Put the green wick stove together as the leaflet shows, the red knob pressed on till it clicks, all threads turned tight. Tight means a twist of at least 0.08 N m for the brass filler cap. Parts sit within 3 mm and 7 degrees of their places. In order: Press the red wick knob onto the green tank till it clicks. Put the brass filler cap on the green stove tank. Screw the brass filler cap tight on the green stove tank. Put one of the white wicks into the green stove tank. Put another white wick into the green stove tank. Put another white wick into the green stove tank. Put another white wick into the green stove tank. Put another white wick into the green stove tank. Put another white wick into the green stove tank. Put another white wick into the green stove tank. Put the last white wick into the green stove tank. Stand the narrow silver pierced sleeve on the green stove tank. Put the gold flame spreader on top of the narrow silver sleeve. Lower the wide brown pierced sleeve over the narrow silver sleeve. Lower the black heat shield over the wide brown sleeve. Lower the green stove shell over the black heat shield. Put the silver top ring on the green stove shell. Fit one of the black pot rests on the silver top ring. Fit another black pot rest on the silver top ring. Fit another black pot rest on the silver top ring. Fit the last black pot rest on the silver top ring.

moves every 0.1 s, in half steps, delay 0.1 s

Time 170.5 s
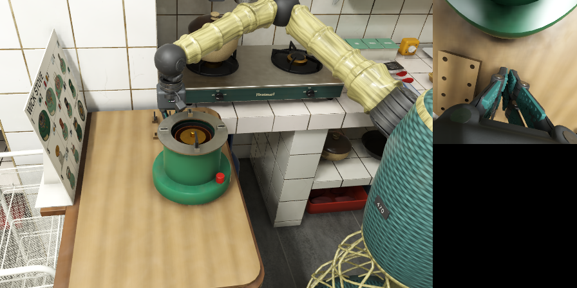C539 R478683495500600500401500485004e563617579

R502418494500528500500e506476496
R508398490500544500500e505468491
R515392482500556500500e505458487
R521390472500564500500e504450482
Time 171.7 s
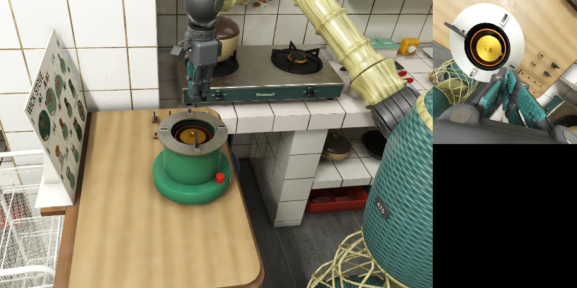C539 R500632467499600500460499592004e567588567

R555522433498536499500
R535532458498522499500
R516530480498510499500
R504518495498504499500
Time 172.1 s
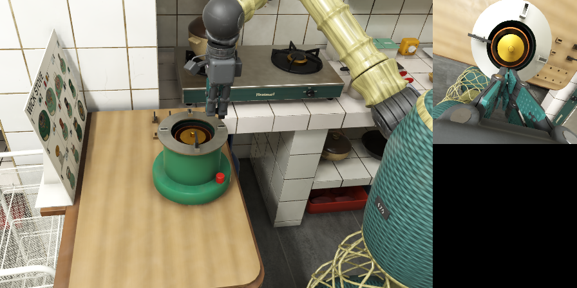C539 R510636455499600500483499599004e566581562

R501506498
hold
hold
R500502500
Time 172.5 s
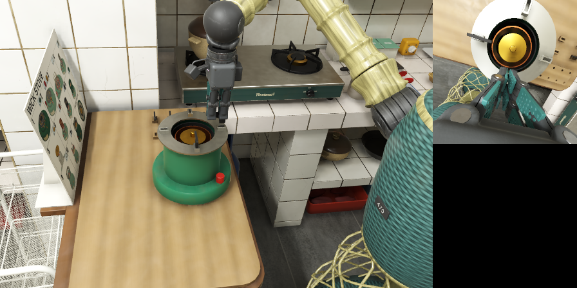C539 R510638455500600500484500599004e566581562

R500506500
R501508498500502500500
R501508498
R501508498
